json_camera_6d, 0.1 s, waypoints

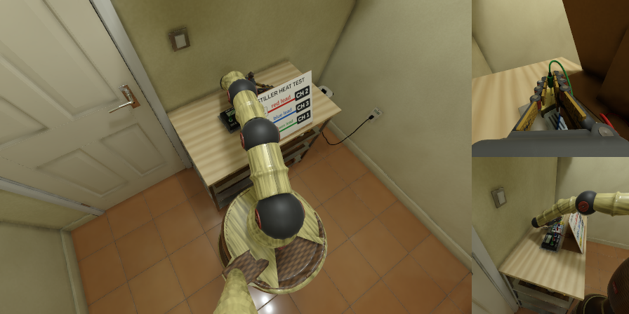R 222 -395 1150, 97 6 23, 5 89 -45, 13. Base. Camera 958, 0 -44 -90
{"arm": {"position": [0.222, -0.395, 1.150], "rotation": [0.232, -0.449, -0.863, 0.047, 0.891, -0.452], "gripper": 0.013}, "base": [0.000, 0.000, 0.000]}

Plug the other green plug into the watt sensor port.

{"arm": {"position": [0.226, -0.391, 1.157], "rotation": [0.234, -0.449, -0.863, 0.049, 0.892, -0.450], "gripper": 0.000}, "base": [0.000, 0.000, 0.000]}
